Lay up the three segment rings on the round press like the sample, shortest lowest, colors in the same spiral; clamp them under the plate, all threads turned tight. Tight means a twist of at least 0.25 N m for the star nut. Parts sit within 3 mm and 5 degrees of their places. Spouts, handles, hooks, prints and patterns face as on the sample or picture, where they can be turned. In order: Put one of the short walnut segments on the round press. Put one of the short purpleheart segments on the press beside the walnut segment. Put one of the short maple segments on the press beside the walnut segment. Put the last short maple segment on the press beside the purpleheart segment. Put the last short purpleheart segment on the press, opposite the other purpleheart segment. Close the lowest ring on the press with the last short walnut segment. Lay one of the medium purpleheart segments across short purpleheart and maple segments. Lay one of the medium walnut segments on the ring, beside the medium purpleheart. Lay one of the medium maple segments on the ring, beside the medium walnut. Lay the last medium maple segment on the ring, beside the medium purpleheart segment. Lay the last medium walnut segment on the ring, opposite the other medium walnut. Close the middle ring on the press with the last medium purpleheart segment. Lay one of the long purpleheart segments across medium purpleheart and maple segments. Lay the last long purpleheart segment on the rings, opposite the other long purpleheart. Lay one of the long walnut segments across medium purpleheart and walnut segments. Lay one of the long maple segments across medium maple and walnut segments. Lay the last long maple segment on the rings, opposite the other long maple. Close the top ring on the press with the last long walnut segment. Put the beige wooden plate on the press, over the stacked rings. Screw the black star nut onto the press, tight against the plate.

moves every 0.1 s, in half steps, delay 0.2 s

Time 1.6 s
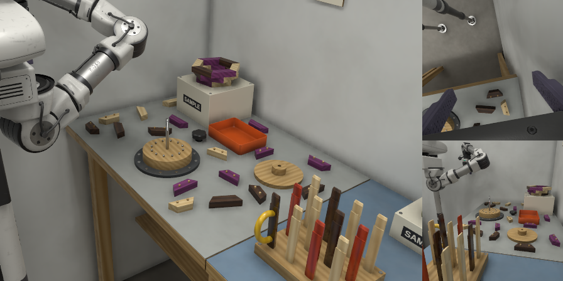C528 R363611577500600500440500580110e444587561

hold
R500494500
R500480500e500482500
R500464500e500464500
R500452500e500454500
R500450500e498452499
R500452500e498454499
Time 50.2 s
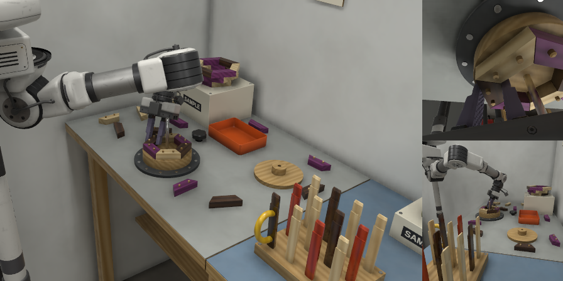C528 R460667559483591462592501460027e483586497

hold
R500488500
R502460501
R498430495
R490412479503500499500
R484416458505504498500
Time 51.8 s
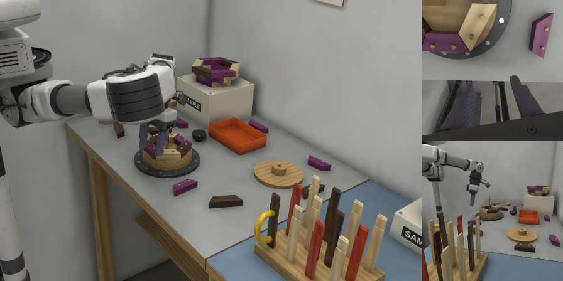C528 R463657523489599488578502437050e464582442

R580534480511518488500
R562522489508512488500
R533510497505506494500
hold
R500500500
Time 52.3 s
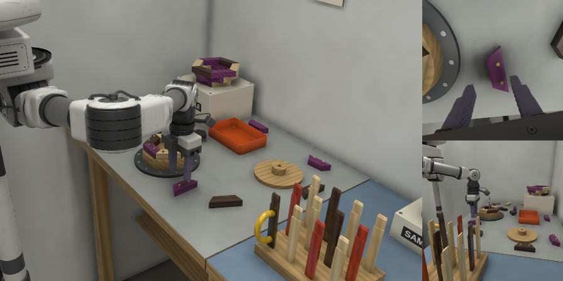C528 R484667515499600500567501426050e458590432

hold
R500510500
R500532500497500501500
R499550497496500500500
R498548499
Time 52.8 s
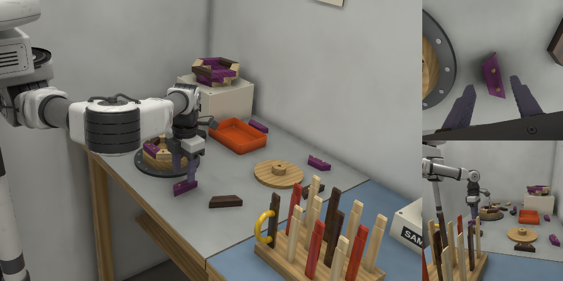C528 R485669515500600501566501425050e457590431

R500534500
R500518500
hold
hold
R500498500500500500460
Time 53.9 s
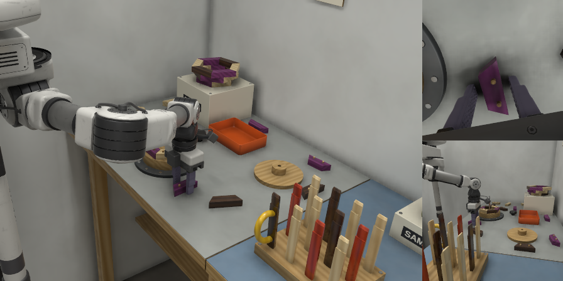C528 R485678515500600500566500425039e460595433

hold
R500490500500504500500
R500466500500514500500
R499448502500524500500
R495442504500532500500
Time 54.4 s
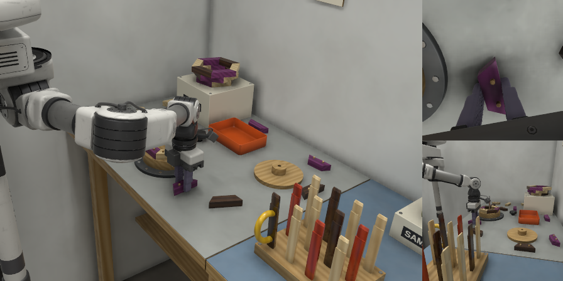C528 R485676515500600500565500424025e460594433

R493444510500536500500
R487448516500540500500
R482452522500540500500
R478460529500540500500
R475468535500540500500
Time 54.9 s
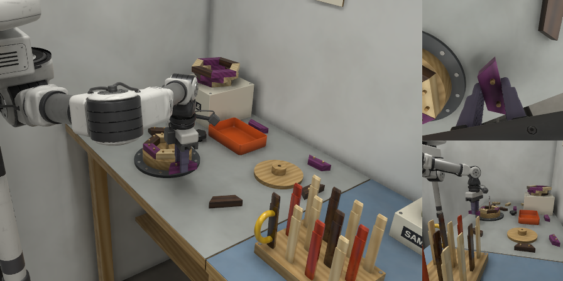C528 R483662518500600500537500407025e458586433

R471476539502540501500
R467482542502540501500
R466490543500540500500e523486534
R465498545500540500500e528498537
R465504545500540500500e534522534
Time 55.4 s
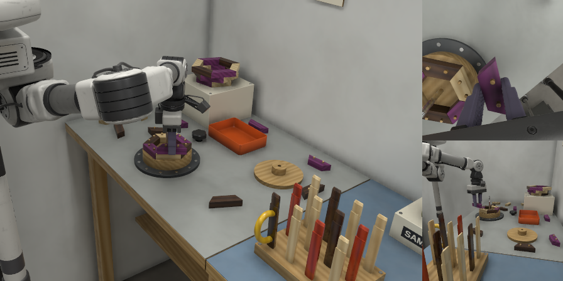C528 R475655527500600500501500400025e461579439

R466508543500540500500e534522538
R467516542502540501500
R473516535502534501500
R484510519500518500500
R495502504
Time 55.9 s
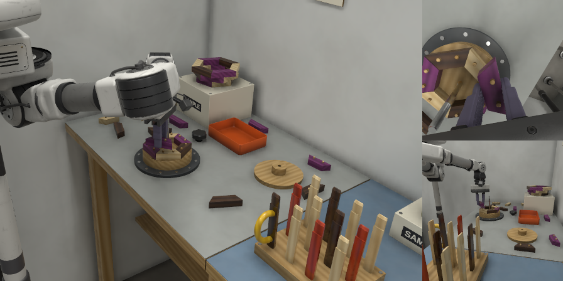C528 R466657539500600500465500406025e469581450

R500500500
hold
R500504500
R500514500499502502500
R498522499
R501528498
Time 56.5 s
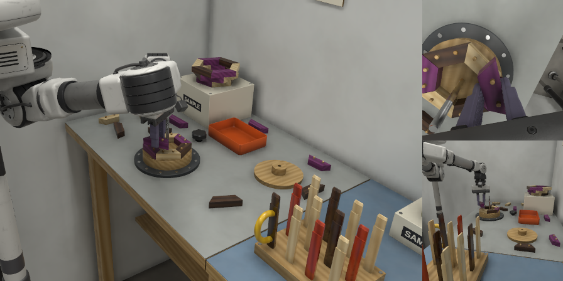C528 R465658540500600500461500408025e471580453

R500524500
R500514500
hold
hold
R500500500
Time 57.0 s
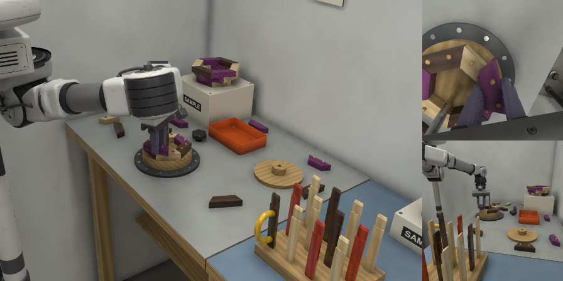C528 R465663540499600500460499408025e472583454

hold
hold
hold
R500500500500500500512
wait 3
R499494502
R496470507500498500500
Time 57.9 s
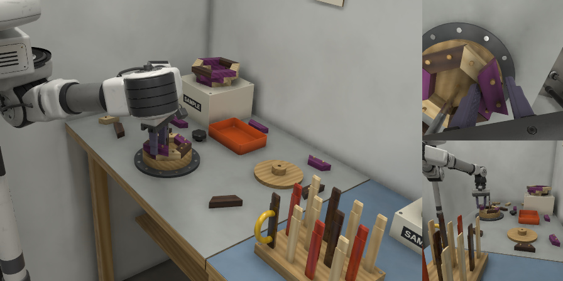C528 R465663540499600500460499408037e472583454

R489448517500494500500
R476448546500488500500
R464462578500484500513
R462480595500482500500
R466494602500482500500
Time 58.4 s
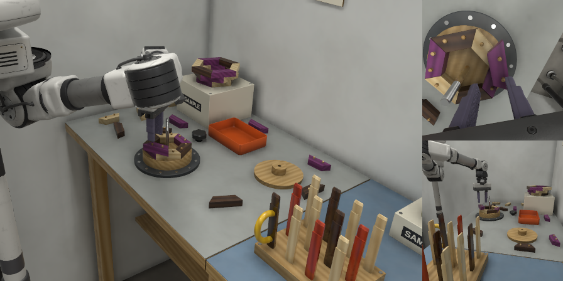C528 R462654547499600500466499406037e473579458

R474502603502482501500
R482508605502482501500
R491518604500482500500
R500526601501482498500e511530600
R512538594501482498500
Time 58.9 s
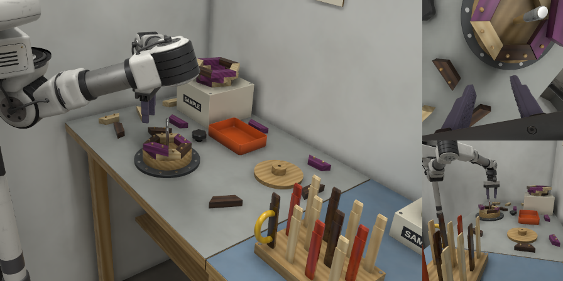C528 R455653575499600500482499402050e480578487

R523548582502482501500
R531556559502484501500
R531554532501488498500
R520532513501494498500
R508510502
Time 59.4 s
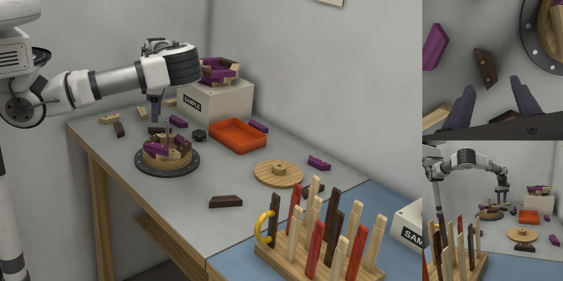C528 R460664595499600500498500400050e482588510

R501500498
hold
R500506500
R501528498
R501548498
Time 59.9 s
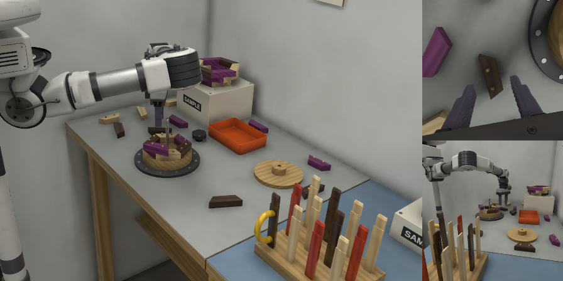C528 R461667596500600500499500400050e482590511

R501550498503500499500
R500538500
R501520498500500500500
hold
hold
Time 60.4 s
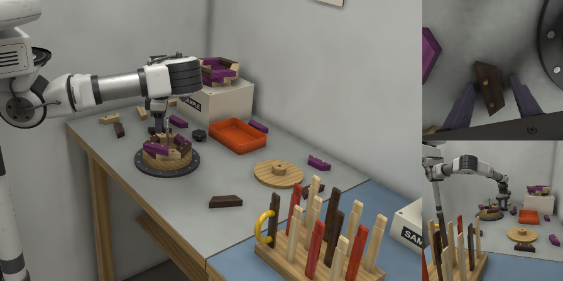C528 R461677596500600501499501400050e483595511

R500500500500500500460
R500500500500500500460
R500500500500500500460
hold
hold
R500500500500500500464
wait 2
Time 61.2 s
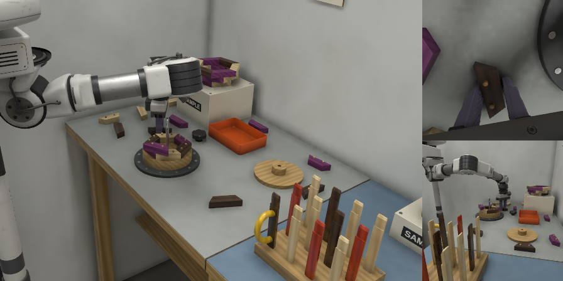C528 R462677596500600501499501400025e483595512

R500494500500498500500
R498474499500488500500
R499456497500478500500
R500450496500470500500
R500452491500464500500
R498456486500462500500
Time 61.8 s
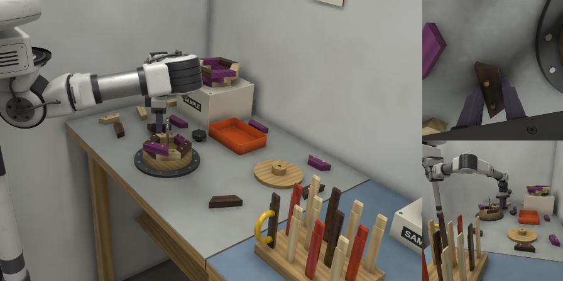C528 R461673596500600501508501400025e483593511

R497458480500460500500
R496464473499460502500
R496468469499460502500
R496472464500462500500e502496465
R495474461500462500500
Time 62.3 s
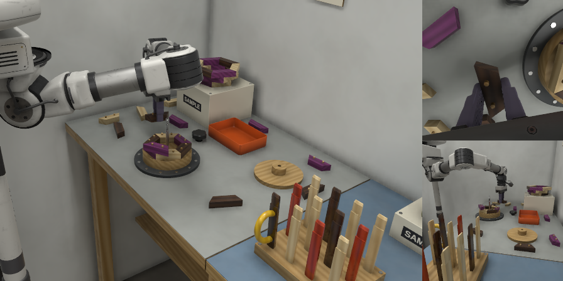C528 R461661591499600501542501409025e483588505

R494480459500462500500
R495484457500460500500
R495486457500460500500
R493488456499462502500
R493492456499462502500
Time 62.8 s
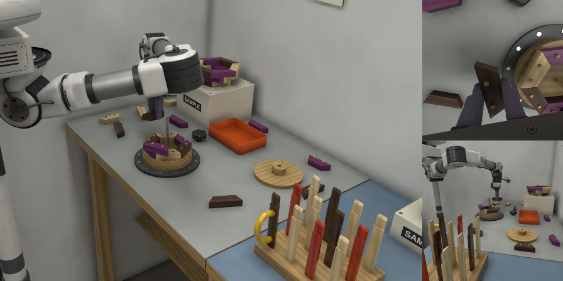C528 R459655581499600501571501430025e483586494

R493494456500460500500
R494496454500460500500
R494498454500460500500
R494502454500462500500
R492502455498462499500
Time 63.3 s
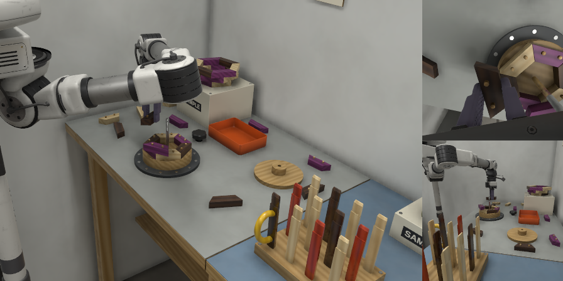C528 R457653569499600500592501460025e482587483

R492504455498460499500
R493508456499460502500e493520456
R496512455499462502500e492522455
R495512461500466500500e492518460
R496508478500478500500
